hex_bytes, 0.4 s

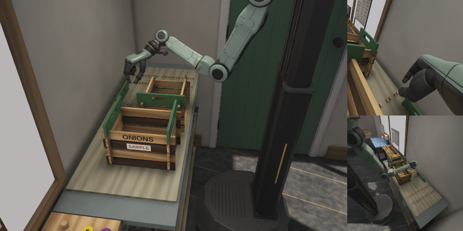R -212 739 1336, -22 94 -28, -88 -31 -36, 6, tips 20 39 148, 21 74 150, 8 53 90, -13 49 80. Base. Camera 948, 0 58 81, 100 1 0

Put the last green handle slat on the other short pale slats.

338822A4884D95DCD5F38800800800800800800800800800800800800800800800
